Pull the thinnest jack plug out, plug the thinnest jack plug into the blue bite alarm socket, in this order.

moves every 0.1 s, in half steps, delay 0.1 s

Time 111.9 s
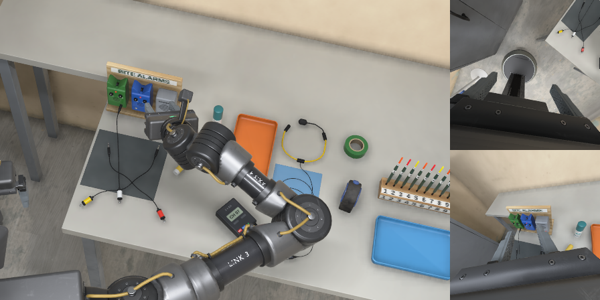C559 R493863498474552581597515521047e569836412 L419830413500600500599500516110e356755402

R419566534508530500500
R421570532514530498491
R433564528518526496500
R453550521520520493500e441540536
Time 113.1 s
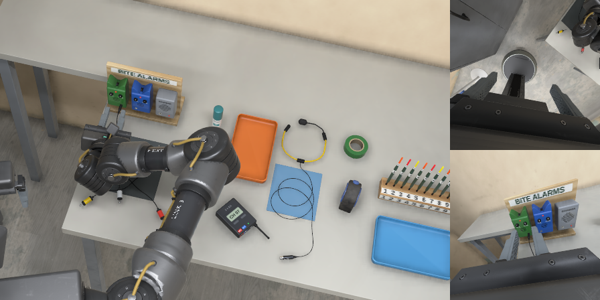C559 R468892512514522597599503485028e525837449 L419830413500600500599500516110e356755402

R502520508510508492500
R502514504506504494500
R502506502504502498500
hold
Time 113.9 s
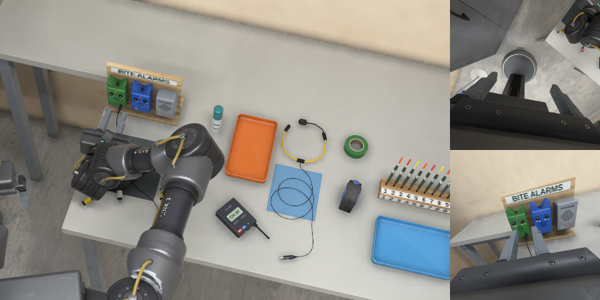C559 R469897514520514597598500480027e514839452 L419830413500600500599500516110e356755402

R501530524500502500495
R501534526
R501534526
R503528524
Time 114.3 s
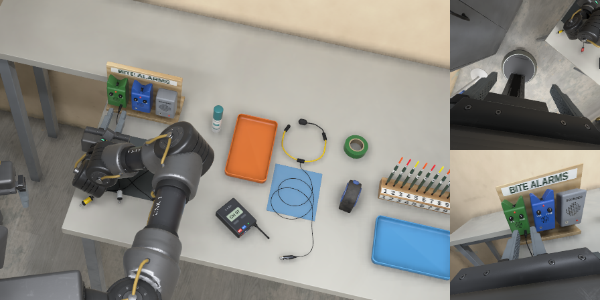C559 R469904519521514597598500479022e508840454 L419830413500600500599500516110e356755402

R503522522
R502516518
R500512516500500500497
R502508510
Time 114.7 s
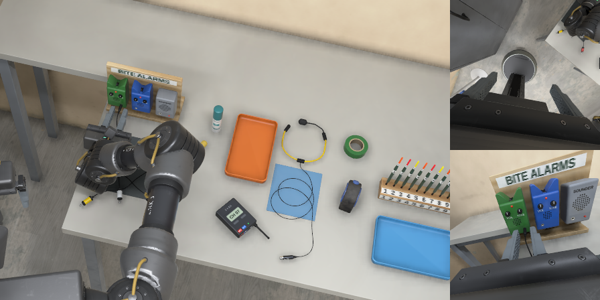C559 R469908524521514597598500479021e504841455 L419830413500600500599500516110e356755402

R502504506
R500500502
hold
R500498500500500500481
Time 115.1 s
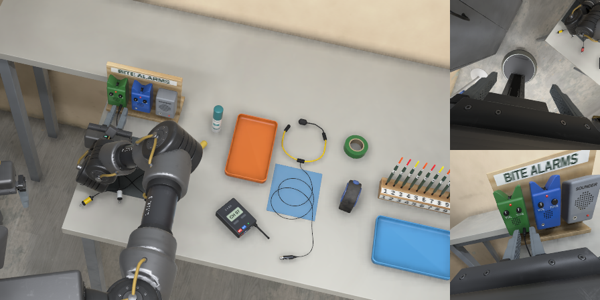C559 R469908524521514597598500479019e503841455 L419830413500600500599500516110e356755402

R500500500
hold
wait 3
R500500496
R498500492
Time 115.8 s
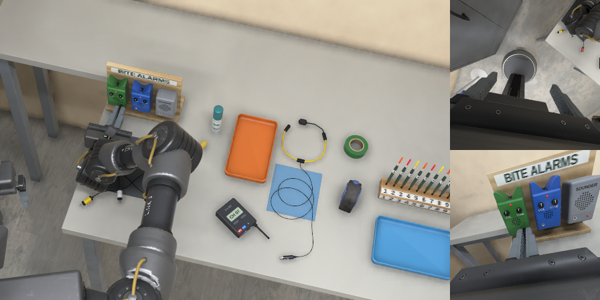C559 R469908524521514597598500479005e503841455 L419830413500600500599500516110e356755402

R498500486
R496500482
R495500478
R497500478
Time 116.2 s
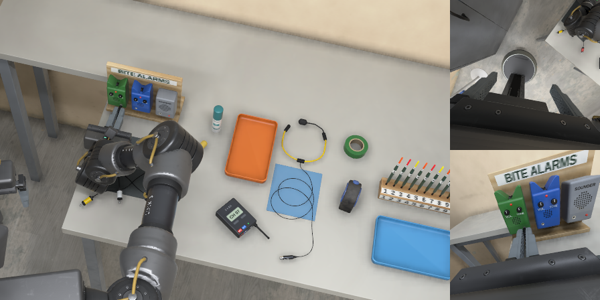C559 R469908522521514597598500479005e504842454 L419830413500600500599500516110e356755402

R511500476
R527500473
R542500483
R548498497
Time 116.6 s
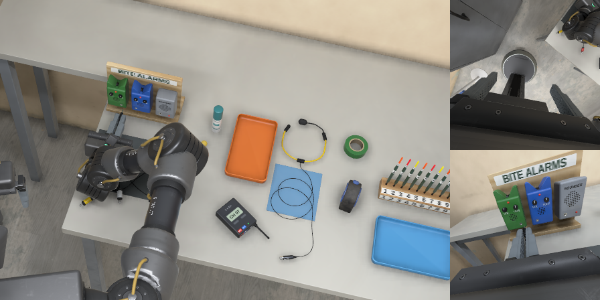C559 R471908518521514597598500479005e507841454 L419830413500600500599500516110e356755402

R536498509
R520500513
R506500512
hold
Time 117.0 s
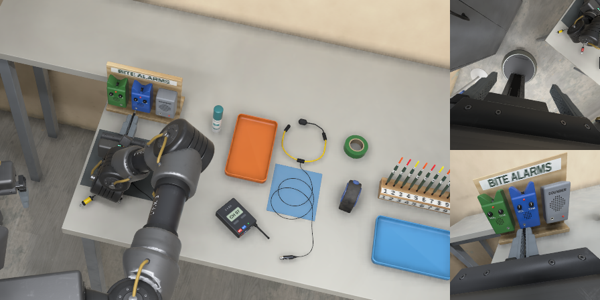C559 R478908518521514597598500479005e509838454 L419830413500600500599500516110e356755402

hold
R500500498
hold
hold
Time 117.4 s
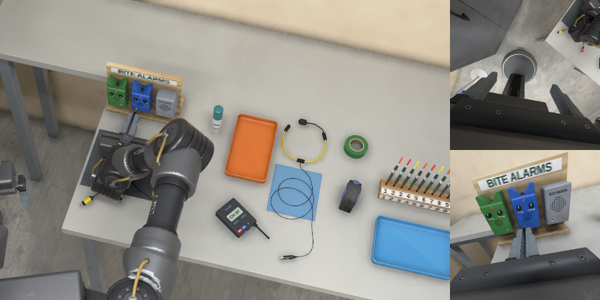C559 R479908519521514597598500479005e509837454 L419830413500600500599500516110e356755402

hold
R500500502
R500500504
R500498506
R500498506
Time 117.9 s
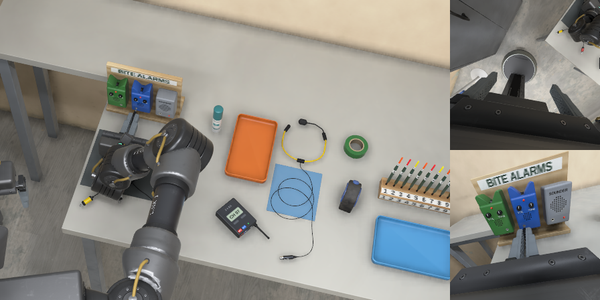C559 R479908520521514597598500479005e509837454 L419830413500600500599500516110e356755402

R500500506
R502500506
hold
hold
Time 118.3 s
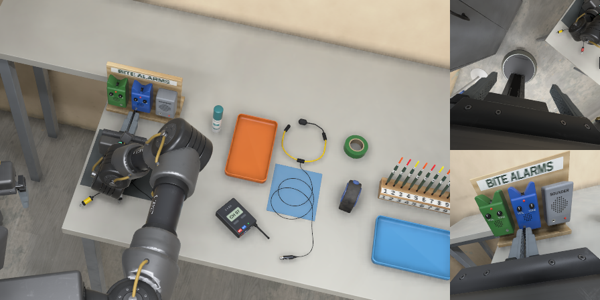C559 R479908520521514597598500479005e508837454 L419830413500600500599500516110e356755402

hold
R502500508
R502500512
R502500514
R504500516
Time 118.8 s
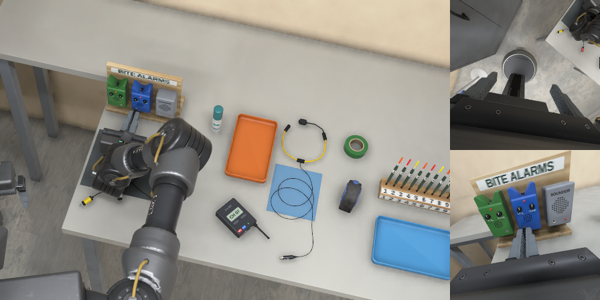C559 R479908521521514597598500479005e508837454 L419830413500600500599500516110e356755402

R504500518
R504500518
hold
hold
